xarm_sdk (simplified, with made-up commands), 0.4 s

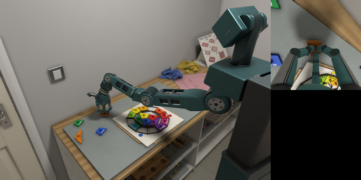R 623 354 58, 23 -6 -97, 28 -95 12, 7, tips 0 -13 153, 9 5 153, -11 6 152. Base. Camera -357 595 785, 78 -37 -51, -45 -89 -4
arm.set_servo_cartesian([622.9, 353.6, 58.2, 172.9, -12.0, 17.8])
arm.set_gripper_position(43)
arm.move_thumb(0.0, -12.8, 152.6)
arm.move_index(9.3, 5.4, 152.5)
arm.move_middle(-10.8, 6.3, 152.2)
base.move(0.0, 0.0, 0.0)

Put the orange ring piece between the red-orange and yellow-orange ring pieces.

arm.set_servo_cartesian([623.0, 353.8, 71.8, 172.8, -12.0, 17.8])
arm.set_gripper_position(0)
arm.move_thumb(0.0, -3.7, 148.4)
arm.move_index(-2.6, -1.6, 145.6)
arm.move_middle(0.3, 0.2, 146.1)
